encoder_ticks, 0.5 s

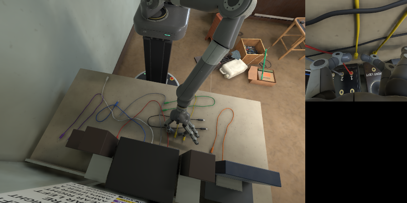R joints -64 72 -33 110 -1 -24 -9, 599 251 10, 58 2 -81, 13 98 12, 22, tips 0 -24 158, 30 124 157, 0 22 160, -30 125 157. Torso joints 898. Base. Camera 817 158 863, -42 -10 -90, -22 98 0
1323,2869,1672,3295,2042,1778,1945,22,0,-24,158,30,124,157,0,22,160,-30,125,157,898,0,0,2048

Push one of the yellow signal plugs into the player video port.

1326,2876,1674,3289,2042,1774,1944,11,0,-19,158,30,125,157,0,14,160,-30,125,157,897,0,0,2048
